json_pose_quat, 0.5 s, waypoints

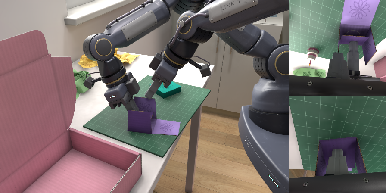R 501 -133 811, -39 16 -91, -37 -93 0, 0. L 460 -160 872, 46 -19 -87, 38 93 0, 0. Base. Camera 553 465 1236, -11 -85 -51, -99 14 -2
{"right": {"position": [0.501, -0.133, 0.811], "rotation": [0.041, -0.959, 0.185, 0.210], "gripper": 0.000}, "left": {"position": [0.460, -0.160, 0.872], "rotation": [0.255, 0.184, 0.948, -0.052], "gripper": 0.000}, "base": [0.000, 0.000, 0.000]}

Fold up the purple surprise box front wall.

{"right": {"position": [0.500, -0.133, 0.801], "rotation": [0.041, -0.959, 0.185, 0.209]}, "left": {"position": [0.461, -0.158, 0.869], "rotation": [0.254, 0.184, 0.948, -0.050]}}
